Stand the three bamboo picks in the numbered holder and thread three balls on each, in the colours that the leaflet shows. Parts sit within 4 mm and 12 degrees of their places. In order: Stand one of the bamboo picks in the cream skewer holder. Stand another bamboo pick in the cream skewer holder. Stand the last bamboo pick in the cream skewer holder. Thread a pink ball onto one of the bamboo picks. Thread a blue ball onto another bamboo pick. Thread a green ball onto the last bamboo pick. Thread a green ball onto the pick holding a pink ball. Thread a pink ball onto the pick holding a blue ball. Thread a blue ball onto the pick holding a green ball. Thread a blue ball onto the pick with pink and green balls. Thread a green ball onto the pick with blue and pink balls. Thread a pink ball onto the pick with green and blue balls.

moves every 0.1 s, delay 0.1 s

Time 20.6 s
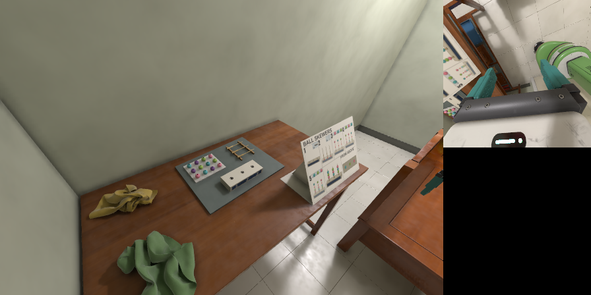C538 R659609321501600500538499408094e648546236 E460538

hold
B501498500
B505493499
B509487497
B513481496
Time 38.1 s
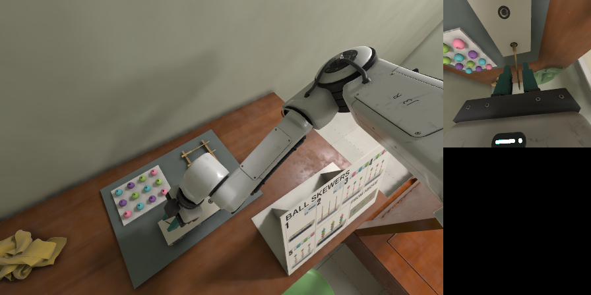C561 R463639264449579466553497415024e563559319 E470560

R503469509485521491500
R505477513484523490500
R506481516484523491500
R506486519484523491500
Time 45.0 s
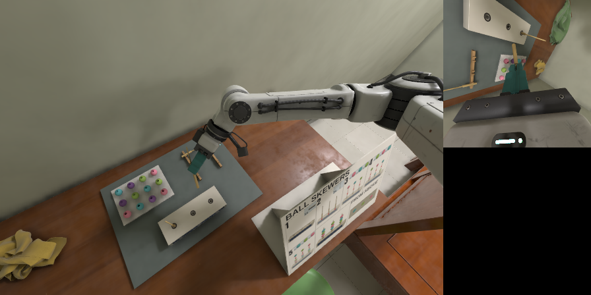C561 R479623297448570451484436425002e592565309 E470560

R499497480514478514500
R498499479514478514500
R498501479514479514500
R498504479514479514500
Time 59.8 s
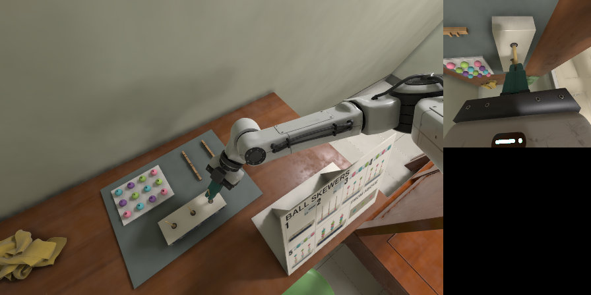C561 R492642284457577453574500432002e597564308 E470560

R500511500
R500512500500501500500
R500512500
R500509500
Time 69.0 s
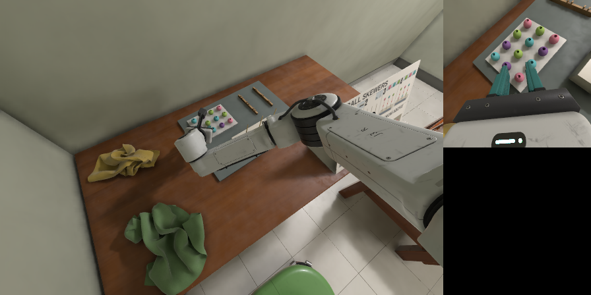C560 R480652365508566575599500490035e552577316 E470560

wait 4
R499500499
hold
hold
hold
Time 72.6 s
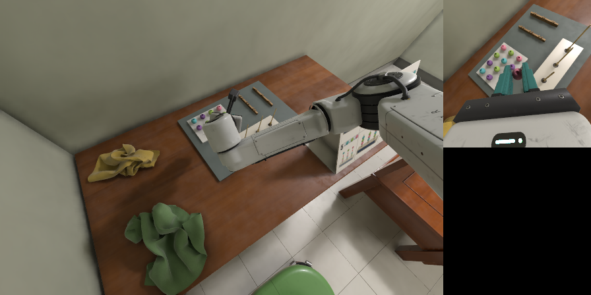C560 R507625359511566574599500485023e580565319 E470560

R538490491500502500500
R529497494500502500500
R519502496
R509502498
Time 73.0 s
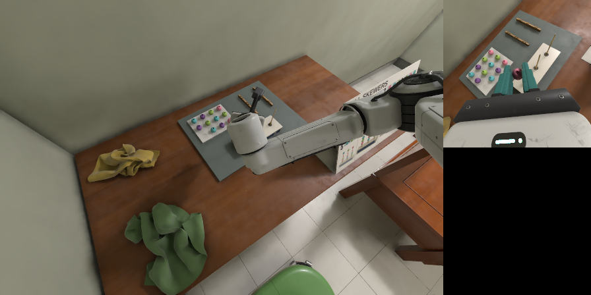C560 R522622355513566574598500482023e595561314 E470560

R503501499
hold
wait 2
R500503499
R500506499500500499500
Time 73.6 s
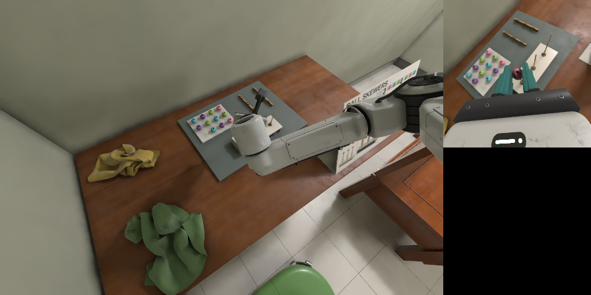C560 R523622355514566574598500482023e597561313 E470560

R500508499
R500510500
R500512500
R500515499
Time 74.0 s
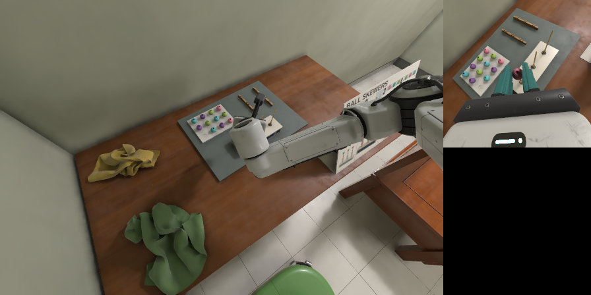C560 R523626355514565574598499482023e596563313 E470560

R500519499
R500522500
R501524500
R500525500
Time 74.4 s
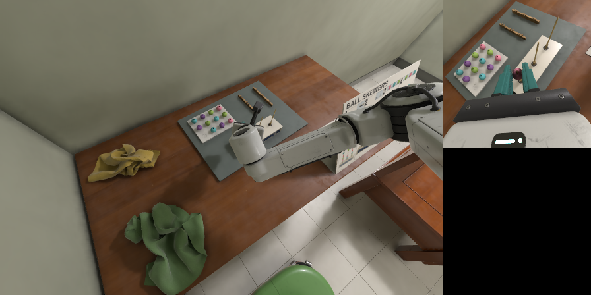C560 R523635355514566574598499482023e594566312 E470560

R500524500
R500523499
R500516499
R500509500500500500512
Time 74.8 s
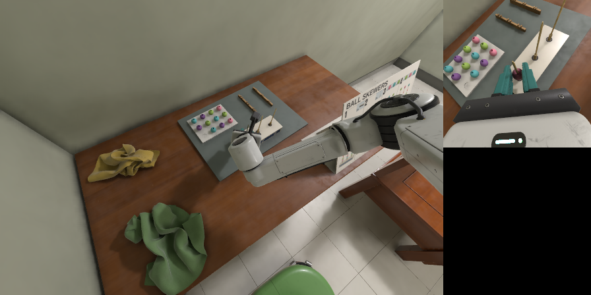C560 R523645355514565574598499482023e592571310 E470560

hold
hold
hold
hold
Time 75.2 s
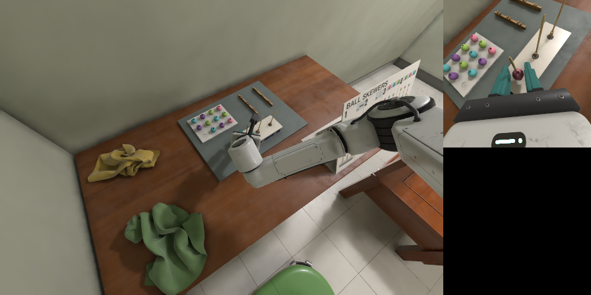C560 R523646355514565574598499482035e591572310 E470560

hold
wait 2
R500484499
R500467500
R499453501
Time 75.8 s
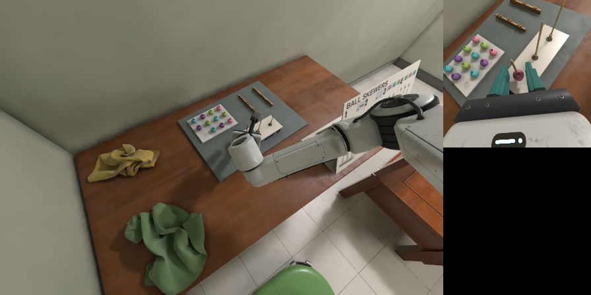C560 R523642355514566574598499482035e592571310 E470560

R498447501
R495444503501499500500
R489444506501497500500e501471513
R479449511501495500500e492472516
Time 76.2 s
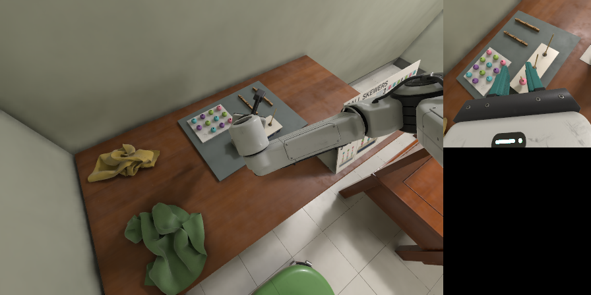C560 R522620356513565575599499483035e596562314 E470560

R470457515501494500500
R460474521501494500500
R453491524502494500500
R451508525502493500500
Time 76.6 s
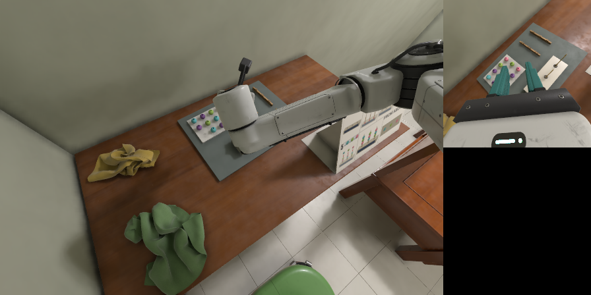C560 R507605363507564576600500491035e589552321 E470560

R453520524501493500500
R456529522501493500500
R459535520502493501500
R463540519502493501500
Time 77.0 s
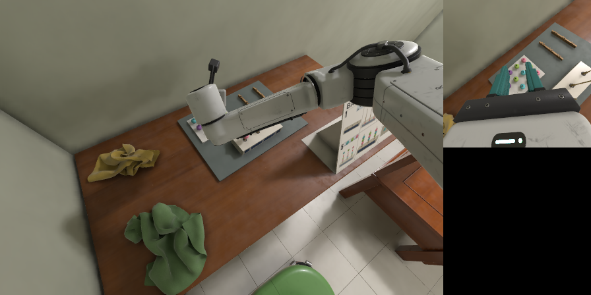C560 R488614373500563578600499501035e572554325 E470560

R466544517501494501500
R469547515
R473549513
R478548510e464522488
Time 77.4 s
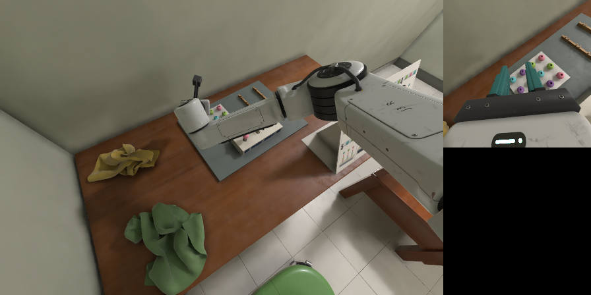C560 R474632380495562578600500507035e557563323 E470560

R483544508500499500500
R489536505
R494527503
R498515501
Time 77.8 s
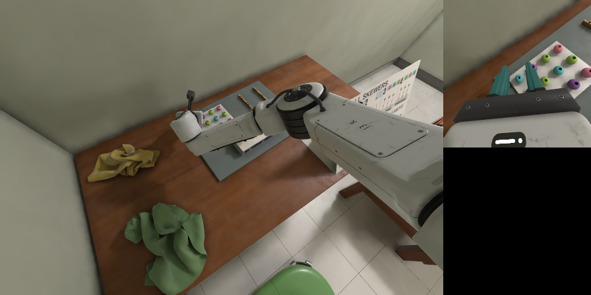C560 R467649383494562578600500507035e543572318 E470560

hold
hold
hold
R501506500
R501513500
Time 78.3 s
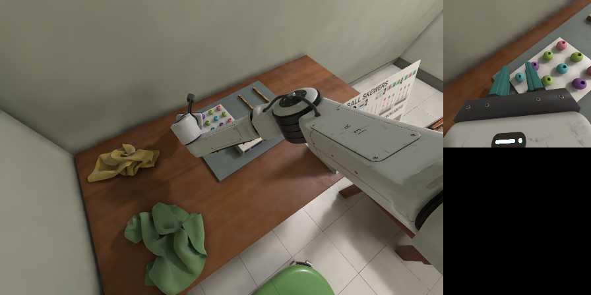C560 R467651384494562578600500508035e541574316 E470560

R500516500
R500514500501499500497
R501510500
R500507499500500500500
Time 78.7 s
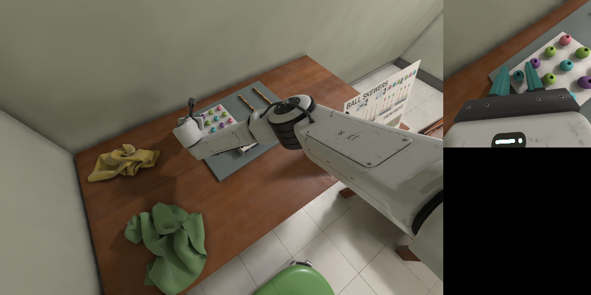C560 R467657384494561579600500508035e539577314 E470560

hold
hold
R501499501500500500497
hold
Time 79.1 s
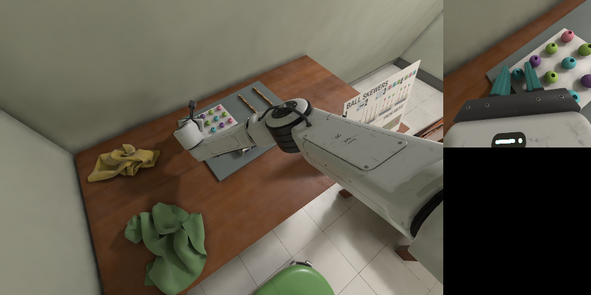C560 R467659384494561579600500508032e538578313 E470560

R500500500500500500497
hold
R500500499500500500497
R500499500
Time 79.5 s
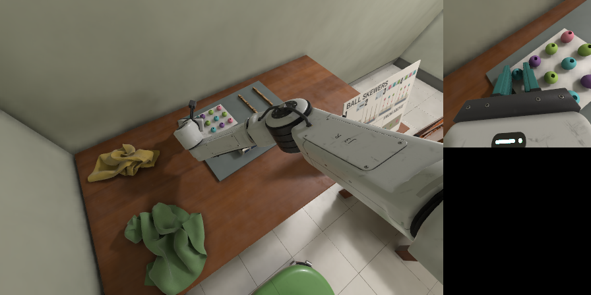C560 R467659384494561579600500508026e538578313 E470560

R500499500500500500497
hold
R500497500
R501486500
R504474499500499500500
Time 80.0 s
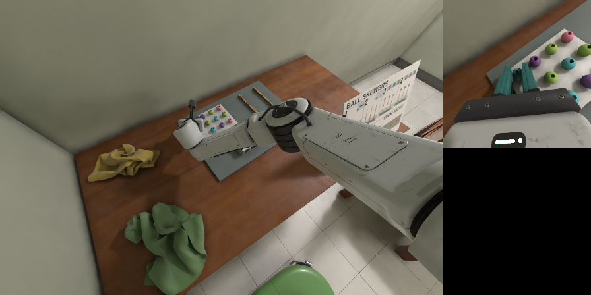C560 R467658384494562579600500508022e538578313 E470560

R516466496500496500500e536478518
R529464493500492500500e553474519
R539467490500489500500e564474515
R542472488500487500500
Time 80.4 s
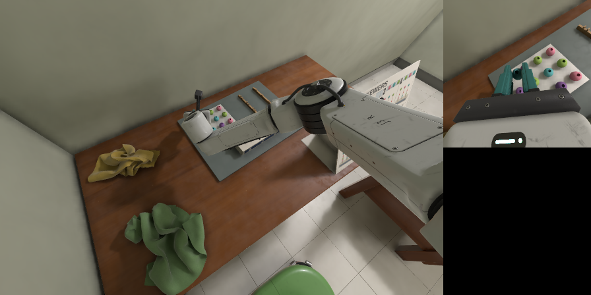C560 R475644382487561578599500516022e553570320 E470560

R544476487500487500500
R546478487500486500500
R547480486500486500500e568483485
R548481486500486500500e567485478
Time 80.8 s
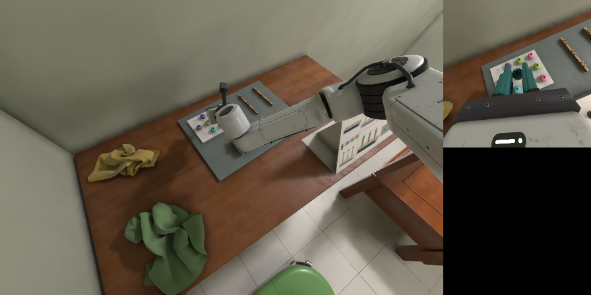C560 R494634376472561574594500535022e580559321 E470560

R548483486499486500500e562480476
R548483487500487500500e556474475
R549485486500489500500e551475472
R549487486500492500500e547478469
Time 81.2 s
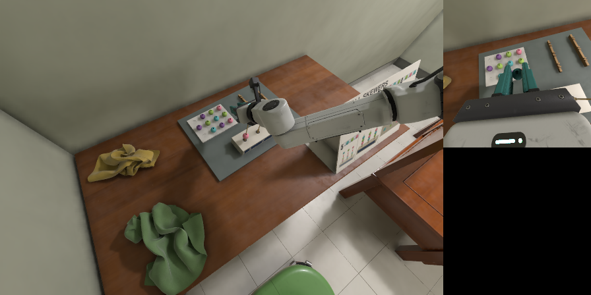C560 R514626370459561568586500552022e606551312 E470560

R545490487e539485469
R539493489499498500500
R530497492
R520500494
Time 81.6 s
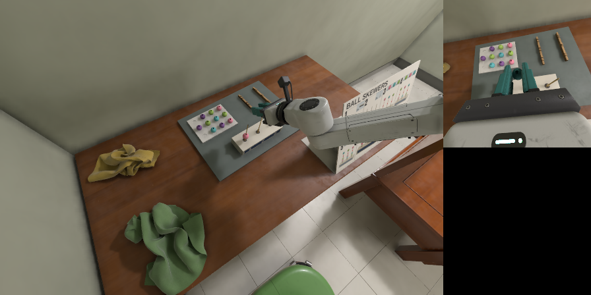C560 R532622365456562565582500557022e623544299 E470560

R510500497
hold
hold
hold
R500503501
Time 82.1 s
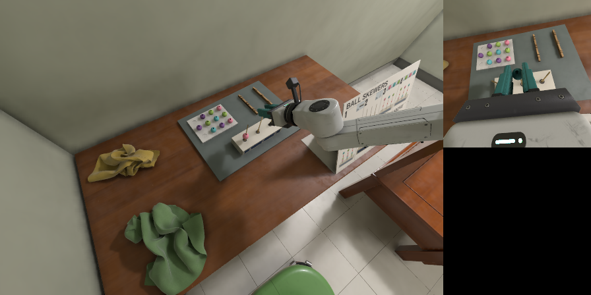C560 R536622364455562565582500557022e627543295 E470560

R500506501
R500508500501500500500
R500510500
R501513500
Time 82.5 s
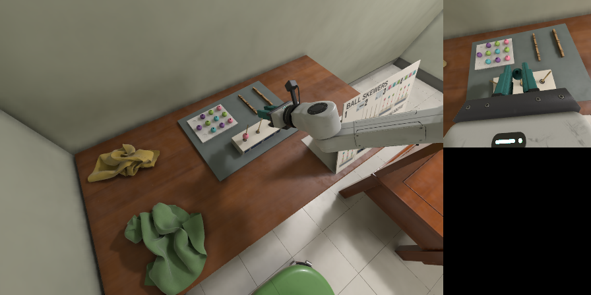C560 R536625364455561565582500557022e627545294 E470560

R500515500
R500518499
R500522500
R500524500
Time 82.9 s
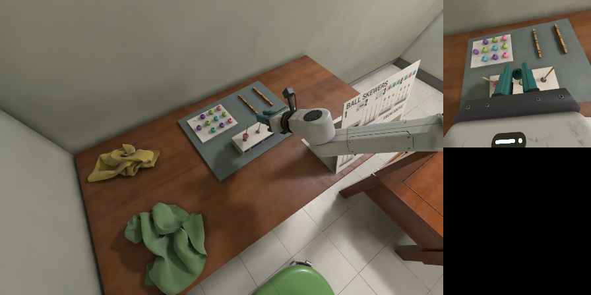C560 R536632364455561565582500557022e626552293 E470560

R500525500
R500524499
R500523499
R500517500
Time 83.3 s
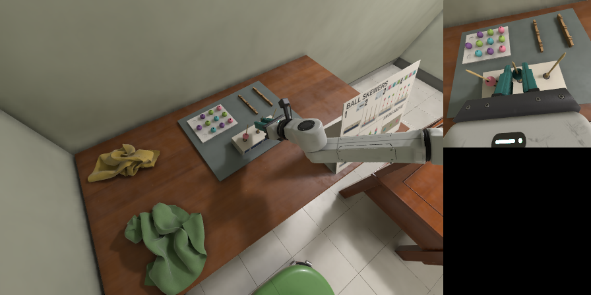C560 R536643364455561565582499557022e624562290 E470560

R500509500500500500512
hold
hold
R500500500
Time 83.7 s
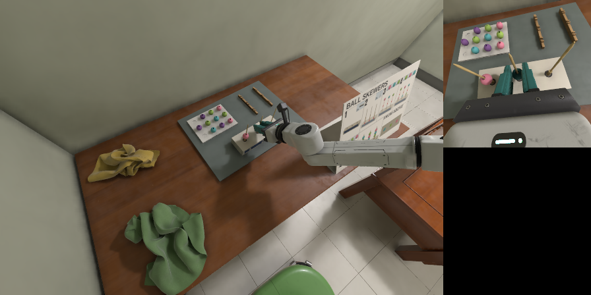C560 R536646365455561565582499557022e622566288 E470560

hold
hold
hold
hold
hold
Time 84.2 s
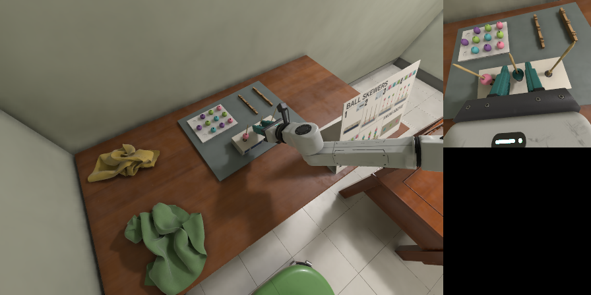C560 R536646365455561565582499557034e622566288 E470560

hold
R500483500
R500466500
R499452500500501500500
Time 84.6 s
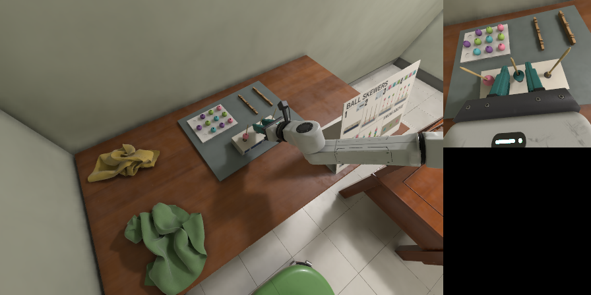C560 R536642365455561566582499557034e623564289 E470560

R494448501499502500500e505452518
R482449505499503500500
R470457509500503500500
R457475513500503500500
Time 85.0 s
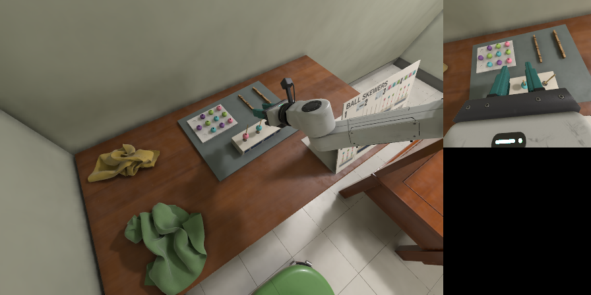C560 R531621366457562566584500554034e624545297 E470560

R450493515499504500500
R448509516500505499500
R450519515500504499500
R452527513500504500500
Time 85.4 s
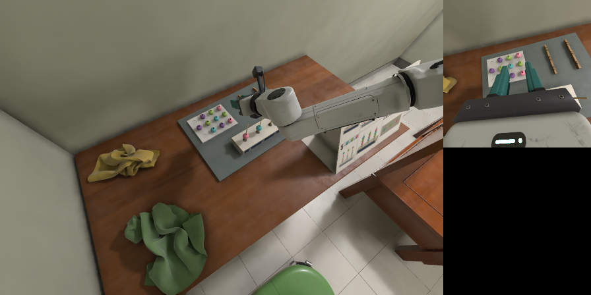C560 R510620372462562568587500549034e608542313 E470560

R455533513500504500500
R459538512500504500500
R463541511500504500500
R470542508499503500500
